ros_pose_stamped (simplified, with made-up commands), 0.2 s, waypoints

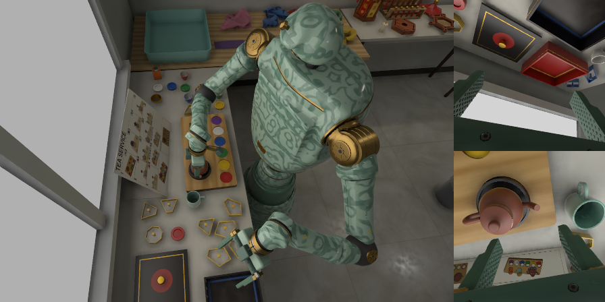R 403 -83 156, 9 -3 -100, 32 95 0, 72. L 466 331 270, 64 0 -77, -1 100 0, 110. Base. Camera 559 407 1095, -28 -45 -85, -88 46 4
right_pose: {position: {x: 0.4031, y: -0.0826, z: 0.1560}, orientation: {x: 0.162, y: 0.986, z: -0.007, w: 0.049}}
right_gripper: {position: 0.0716}
left_pose: {position: {x: 0.4663, y: 0.3312, z: 0.2699}, orientation: {x: -0.004, y: 0.940, z: 0.000, w: 0.341}}
left_gripper: {position: 0.1100}
base: {forward: 0.0000, left: 0.0000, turn_left: 0.000}

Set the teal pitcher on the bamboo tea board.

right_pose: {position: {x: 0.4351, y: -0.0429, z: 0.1360}, orientation: {x: 0.162, y: 0.986, z: -0.001, w: 0.026}}
right_gripper: {position: 0.0761}
left_pose: {position: {x: 0.4662, y: 0.3312, z: 0.2696}, orientation: {x: -0.003, y: 0.942, z: 0.000, w: 0.337}}
base: {forward: 0.0002, left: -0.0001, turn_left: 0.001}
